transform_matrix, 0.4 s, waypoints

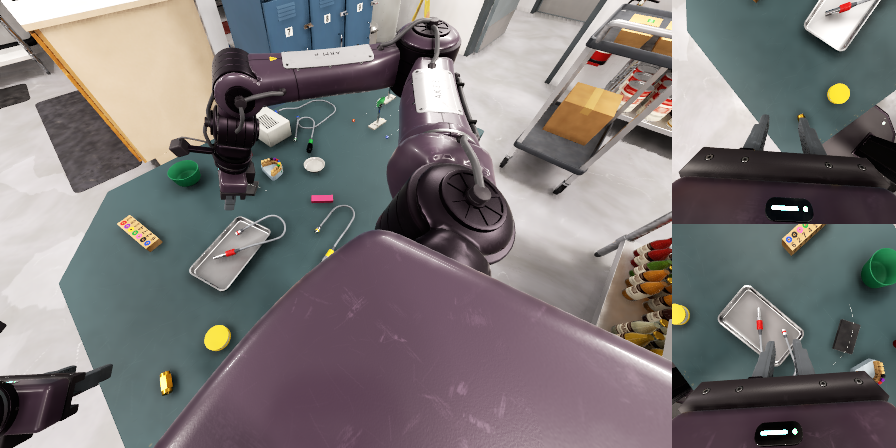R 498 -250 166, 32 20 -92, 74 -67 11, 25. L 436 122 165, 27 -23 -93, -83 -55 -10, 42. Base. Camera 91 -59 611, 29 -49 -83, -86 -51 0
right matrix: 0.594 0.738 0.321 0.498 0.717 -0.666 0.205 -0.250 0.365 0.108 -0.925 0.166; gripper: 0.025
left matrix: 0.490 -0.829 0.270 0.436 -0.802 -0.550 -0.234 0.122 0.343 -0.102 -0.934 0.165; gripper: 0.042
base: 0.000 0.000 0.000

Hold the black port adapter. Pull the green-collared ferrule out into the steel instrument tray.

right matrix: 0.593 0.738 0.321 0.497 0.716 -0.666 0.208 -0.250 0.367 0.107 -0.924 0.166
left matrix: 0.491 -0.827 0.272 0.435 -0.801 -0.552 -0.231 0.122 0.341 -0.105 -0.934 0.166
base: 0.025 -0.089 -0.048
